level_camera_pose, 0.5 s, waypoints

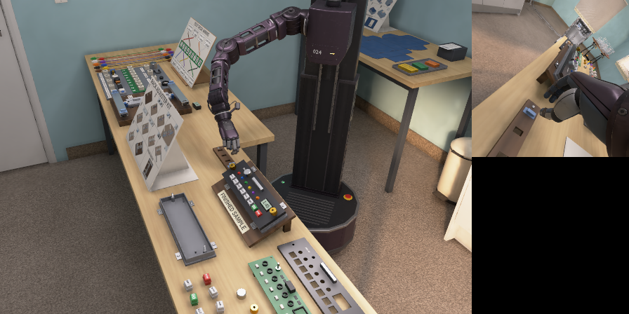R -15 856 1342, 0 100 0, 42 0 -91, 19, tips 12 24 105, 20 55 106, 5 55 105, -8 34 55, -18 33 50. Base. Camera 1707, 0 55 83, 100 0 0
R496714585500600500542500409019t500500500i500500500m500500500r500500500l500500500 B500500500

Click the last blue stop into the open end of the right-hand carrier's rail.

R496729586500600500539500408019
